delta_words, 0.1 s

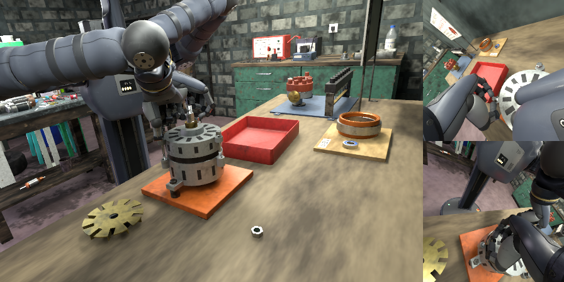R -128 201 542, 0 100 0, -10 0 100, 4, tips 20 34 106, 18 60 108, 7 45 62, -10 42 56, -22 42 51. L -58 201 650, 0 100 0, -94 0 -35, 3, tips 15 -34 106, 18 -60 107, 6 -45 63, -10 -43 56, -22 -42 51. Camera 345, -3 37 93, 100 9 0

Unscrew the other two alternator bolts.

R right 0 tipaway 0 open 3t500498500i500503500m500500502r500500501l500500501 L right 0 tipaway 0 open 4t501503500i499497500m500500502r500501501l501501501
